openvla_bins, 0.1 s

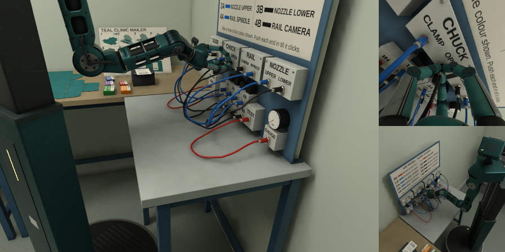R 143 -243 960, 94 10 31, 32 -6 -95, 6, tips 0 -11 152, 9 5 151, -11 6 152. Base. Camera 444, 2 -89 -46

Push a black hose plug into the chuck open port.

124 128 127 128 128 128 65 128 128 128 128 128 128 128 128 128 128 128 128
